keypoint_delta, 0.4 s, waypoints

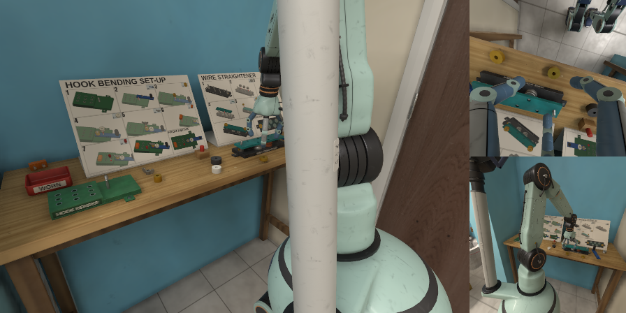R 108 279 796, -1 99 12, -92 3 -38, 83, tips 0 -49 147, 42 24 147, -45 25 147. Base. Camera 364, 1 41 91, 100 -2 0

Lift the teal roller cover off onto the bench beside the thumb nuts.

R501484547486512462498473616t500500500i500500500m502500500 B500500500
